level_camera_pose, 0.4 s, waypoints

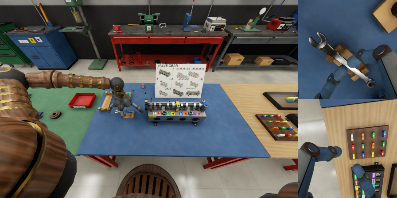R 863 434 240, 0 100 0, 79 0 61, 39, tips 0 -29 179, 145 0 158, 0 29 178, -140 0 163. L -185 655 447, 0 100 0, 1 0 100, 7, tips 0 13 162, 130 0 170, 0 -14 162, -130 0 170. Base. Head 10 48. Camera 691, 0 75 66, 100 0 0
R716608310500600500579500561039t500500500i500500500m500500500r500500500 L454664362500600500501500600007t500500500i500500500m500500500r500500500 B500500500 E500500

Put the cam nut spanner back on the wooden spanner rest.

R716608310500600500578500562039r494500494 L454666362500600500500500600000t500498499m500504497
